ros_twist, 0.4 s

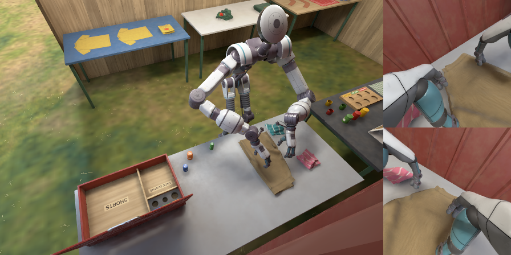R 734 -317 75, 1 13 -99, 99 14 2, 89, tips 21 3 153, 30 113 155, 5 113 155. L 738 -126 87, 0 -13 -99, -99 16 -2, 90, tips 21 -3 154, 30 -113 155, 6 -113 154. Base. Camera 1200 -1078 1369, -57 25 -78, 39 92 0

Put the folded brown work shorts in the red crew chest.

right_twist: {linear: {x: -0.001, y: 0.002, z: -0.074}, angular: {x: 0.00, y: 0.00, z: 0.00}}
right_gripper: {position: 0.090}
right_thumb: {thumb_x: 0.000, thumb_y: 0.000, thumb_z: 0.000}
right_index: {index_x: 0.000, index_y: 0.000, index_z: 0.000}
right_middle: {middle_x: 0.000, middle_y: 0.000, middle_z: 0.000}
left_twist: {linear: {x: -0.001, y: -0.035, z: -0.092}, angular: {x: 0.00, y: 0.00, z: 0.00}}
left_gripper: {position: 0.090}
left_thumb: {thumb_x: 0.000, thumb_y: 0.000, thumb_z: 0.000}
left_index: {index_x: 0.000, index_y: 0.000, index_z: 0.000}
left_middle: {middle_x: 0.000, middle_y: 0.000, middle_z: 0.000}
cmd_vel: {linear: {x: 0.000, y: 0.000}, angular: {z: 0.000}}
